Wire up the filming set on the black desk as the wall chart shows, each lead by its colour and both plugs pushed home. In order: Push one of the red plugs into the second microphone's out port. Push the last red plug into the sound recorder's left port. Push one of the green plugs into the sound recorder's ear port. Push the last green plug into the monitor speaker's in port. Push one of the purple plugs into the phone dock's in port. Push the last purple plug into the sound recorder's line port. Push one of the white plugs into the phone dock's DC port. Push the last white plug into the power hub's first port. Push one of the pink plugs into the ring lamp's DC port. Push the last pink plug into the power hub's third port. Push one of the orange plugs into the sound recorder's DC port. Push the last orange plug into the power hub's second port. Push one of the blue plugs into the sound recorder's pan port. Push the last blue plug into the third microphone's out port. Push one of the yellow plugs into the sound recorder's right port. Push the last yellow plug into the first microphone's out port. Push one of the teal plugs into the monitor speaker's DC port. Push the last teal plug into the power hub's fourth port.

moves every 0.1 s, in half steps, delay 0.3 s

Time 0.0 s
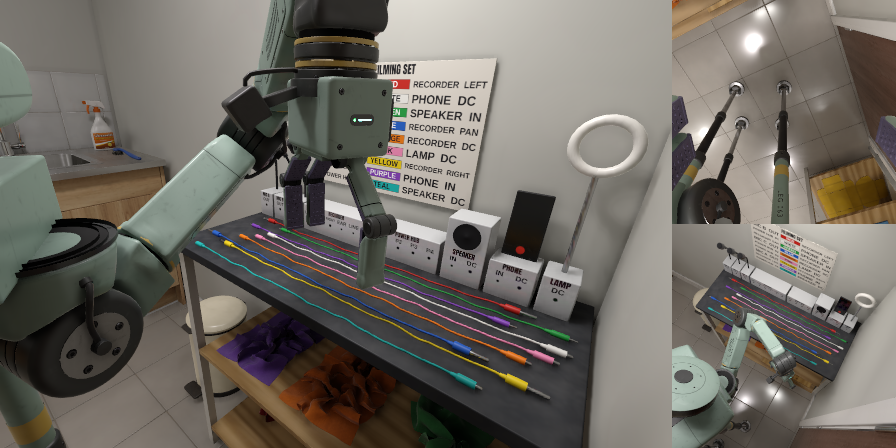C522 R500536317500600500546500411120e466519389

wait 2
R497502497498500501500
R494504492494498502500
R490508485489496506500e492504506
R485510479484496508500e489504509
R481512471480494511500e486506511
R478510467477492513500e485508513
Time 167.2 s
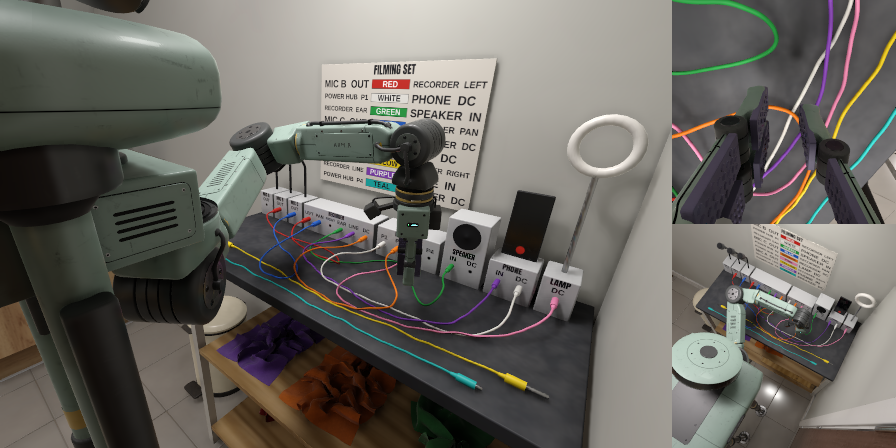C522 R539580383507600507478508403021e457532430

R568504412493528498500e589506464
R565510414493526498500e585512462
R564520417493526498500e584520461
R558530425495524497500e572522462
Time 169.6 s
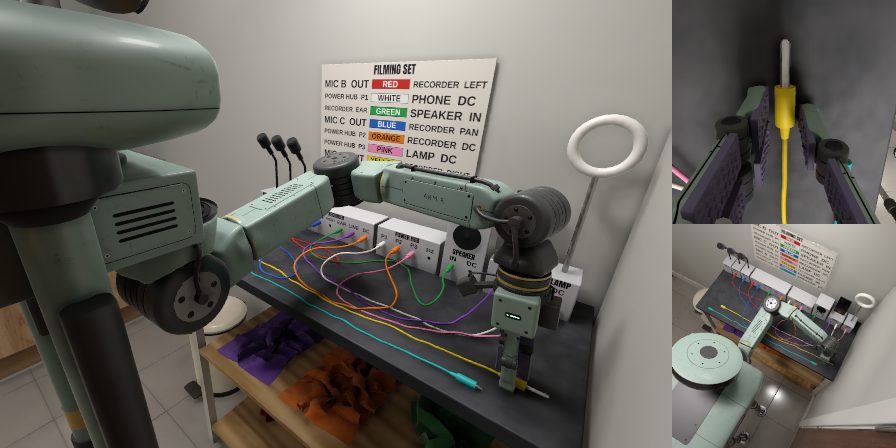C522 R568597343508599494438500421019e502543413

hold
hold
hold
hold
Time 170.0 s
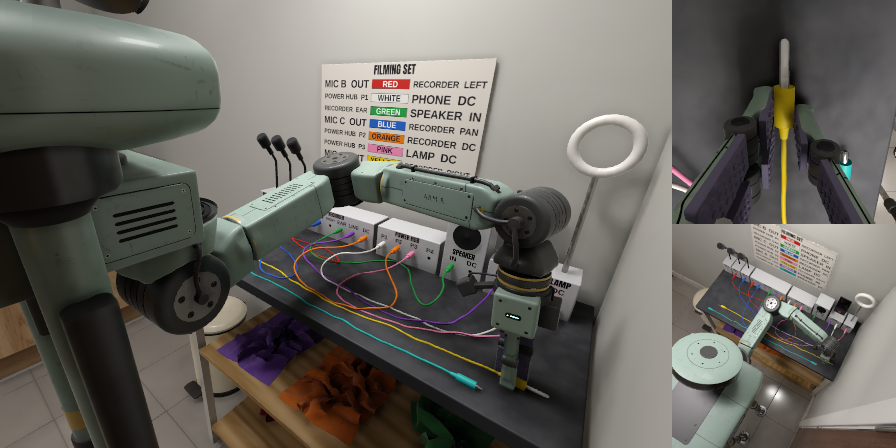C522 R568597343508599494438500421013e502543413

hold
R499502498
hold
hold
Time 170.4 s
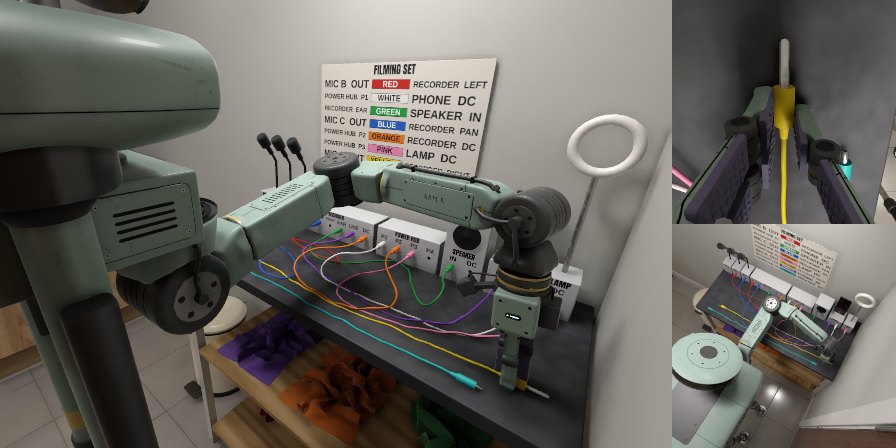C522 R568597343508599494438500421012e502543413

R498482501e496484498
R495462504498496501500
R494446515500484500500
R492444525500474500500
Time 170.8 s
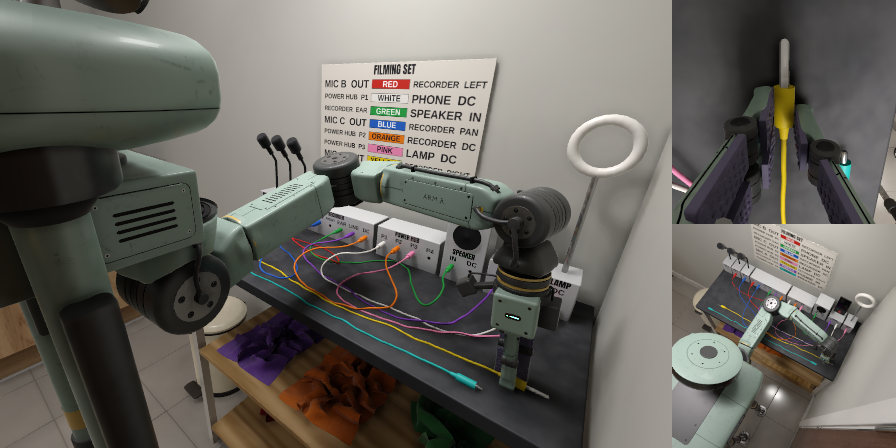C522 R568597343508599494438500421012e502543413

R491448530500466500500
R490456529500462500500e472466507
R490458532500460500500e475474507
R490460532501462502500e485496510
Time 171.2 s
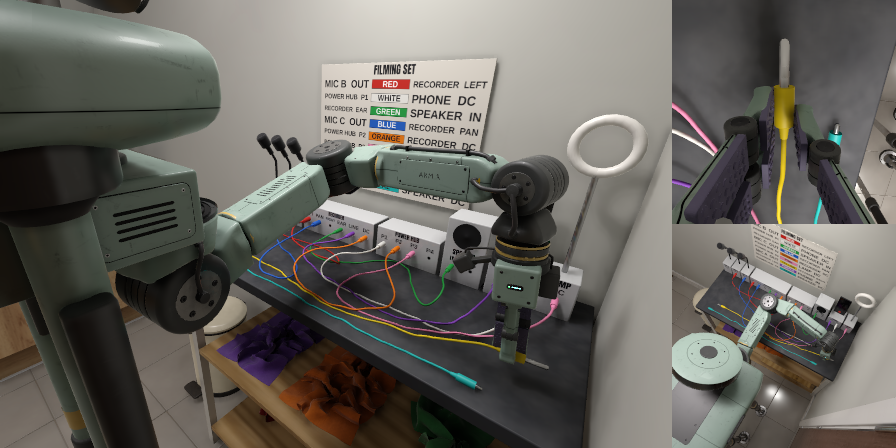C522 R567586346509599494449500414012e499537414

R491458533501462502500e485498510
R488460533500462500500e479484506
R479460538500462500500e465474510
R468462546500462500500e451472516
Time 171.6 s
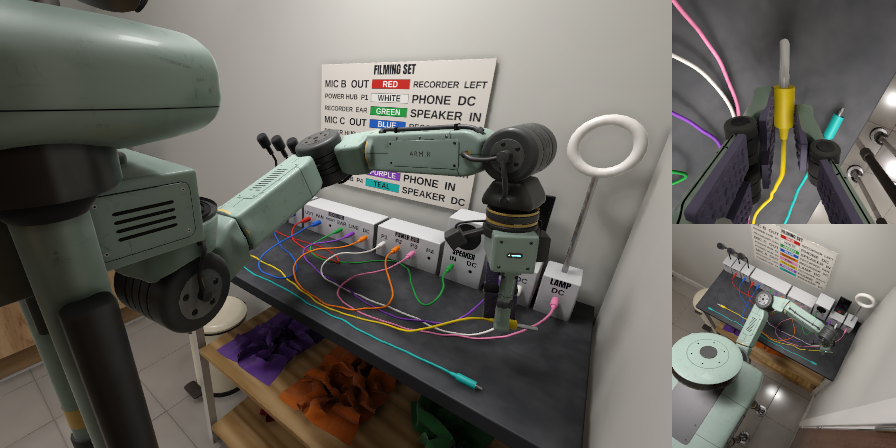C522 R564577353510599497476500403012e494533416

R447470558498464501500e432478527
R428478566500466503500e415488535
R417484569501472502500e404496537
R414488569501476502500e401502534
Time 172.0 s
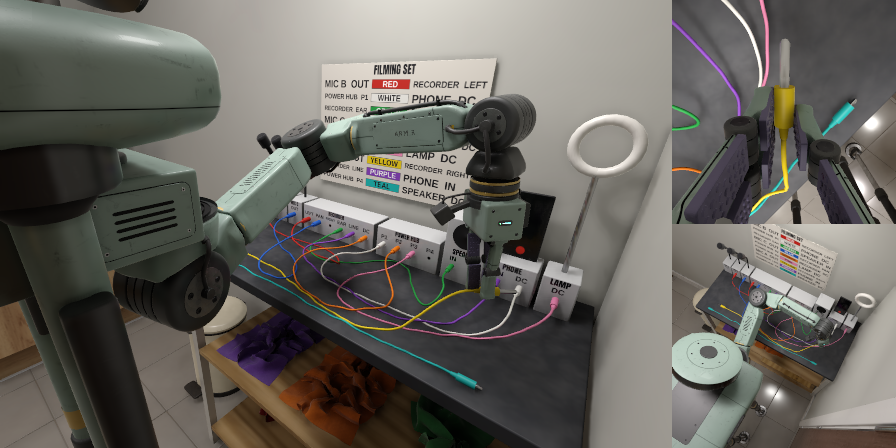C522 R559569361511599500503500400012e487528418

R412488569500478503500e396506530
R410490570500476503500e392510526
R410492573500476503500e390514520
R414494575501478502500e385506508
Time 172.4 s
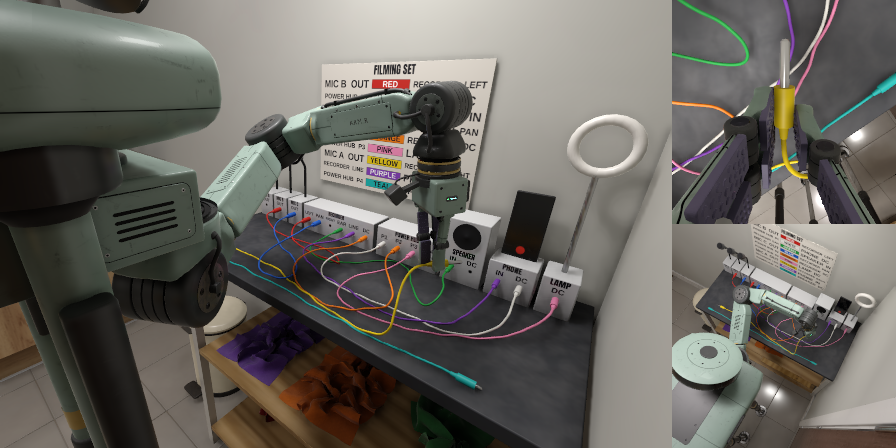C522 R542566376511599503523500403012e467527426

R418498577500478500500e386508499
R420504580500478503500e394518496
R428514586500478503500e404530495
R435520588501478502500e410530490
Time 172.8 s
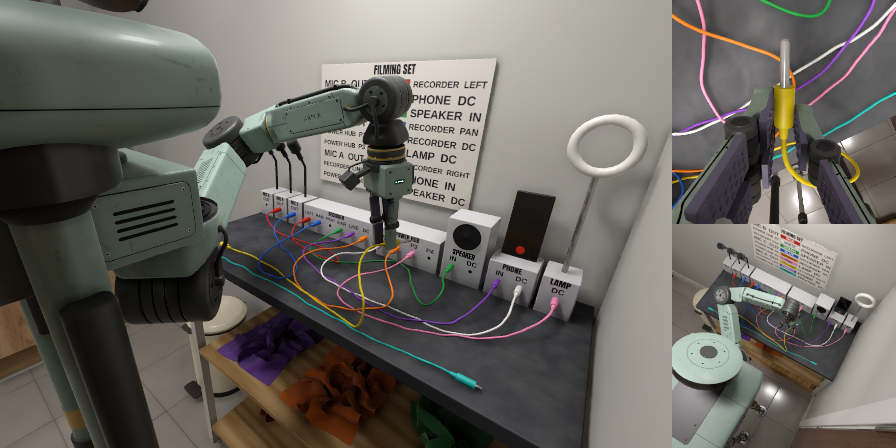C522 R526564389510599504538500407012e444529429

R440528595501478502500e412524484
R447532594501480502500e427522482
R457538596500480500500e437512479
R460542600500480500500e441502475
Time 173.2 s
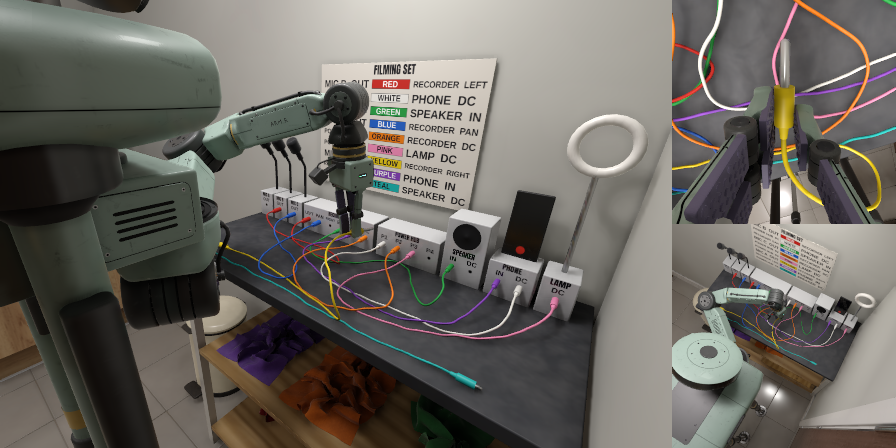C522 R508567409509599505554499416012e423535428

R461544598501480502500e454508481
R464544596503482500500e467524491
R463546597503482500500e472530494
R460544594502482499500e478526495
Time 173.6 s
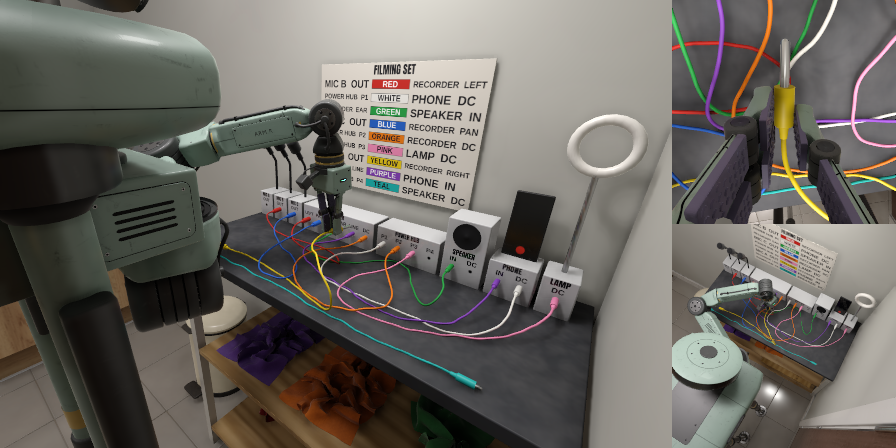C522 R500574427508600505565499424012e408538424

R461540583502482499500
R466534569503486500500
R477524544503492500500
R487514526501496502500
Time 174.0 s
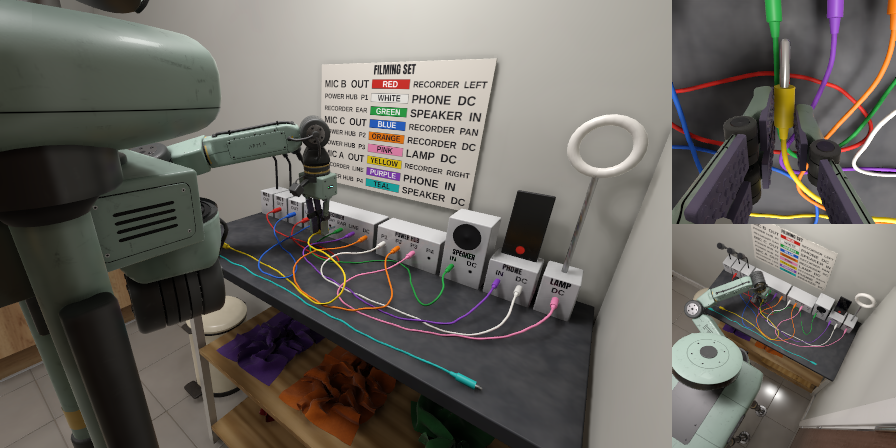C522 R492584447507600507574499433012e402543422

hold
hold
hold
hold
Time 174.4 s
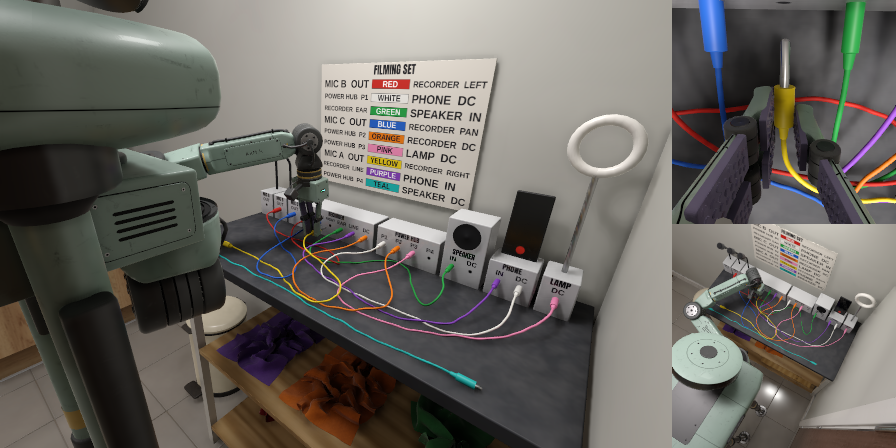C522 R486589458506600508579500439012e399547422

hold
hold
hold
R501498502
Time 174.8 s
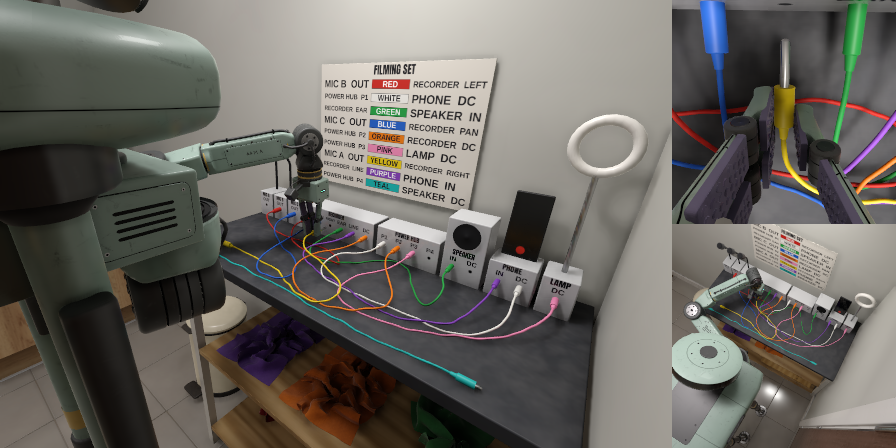C522 R486589458506600508579500439012e400547422

hold
hold
hold
R509500511
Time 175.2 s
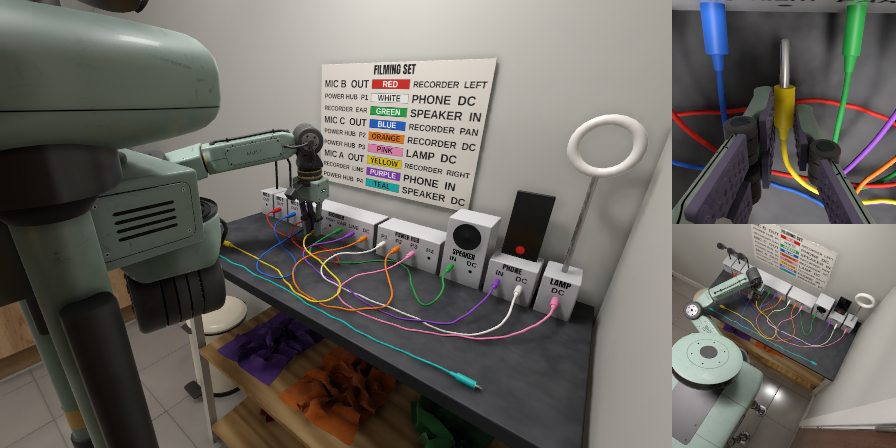C522 R486589458506600508579500439012e400547422

R515502521500498500500
R515502521
R513500516
R513500516502500499500
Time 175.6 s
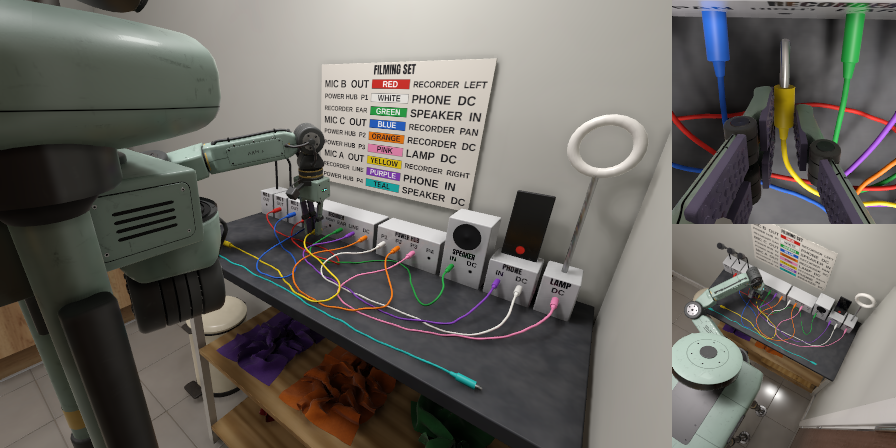C522 R487589458506600508579500439012e401547422

R515500519e516494507
R518500522e519492508
R518500522
R519500523
